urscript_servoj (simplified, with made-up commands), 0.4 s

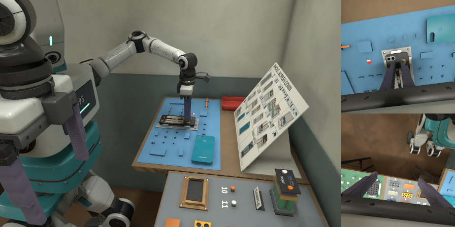R joints 10 134 22 108 -37 101 -152, 292 -330 285, 0 0 -100, 0 100 0, 128. L joints 122 57 -124 102 -75 81 37, 453 322 40, 0 0 -100, -4 -100 0, 17. Torso joints 248. Base. Camera 522 -582 568, -14 86 -49, 99 14 -3
right: servoj([0.1744, 2.3403, 0.3794, 1.8857, -0.6477, 1.7615, -2.6442])
right: rq_move(0)
left: servoj([2.1374, 1.0008, -2.1580, 1.7874, -1.3031, 1.4170, 0.6407])
left: rq_move(221)
set_torso([0.248])
set_base([0.000, 0.000, 0.0000])

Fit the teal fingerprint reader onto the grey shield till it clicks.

left: servoj([2.1380, 1.0021, -2.1579, 1.7887, -1.3035, 1.4177, 0.6412])
left: rq_move(227)
set_base([0.000, 0.000, -0.0003])
